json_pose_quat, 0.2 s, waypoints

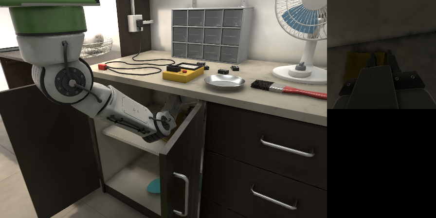R 1100 -13 481, 72 3 -69, 4 -100 0, 33. Camera 49 -480 1018, 75 52 -41, 56 -83 -2
{"arm": {"position": [1.100, -0.013, 0.481], "rotation": [0.008, -0.920, -0.017, -0.391], "gripper": 0.033}}

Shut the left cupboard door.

{"arm": {"position": [1.098, -0.013, 0.486]}}
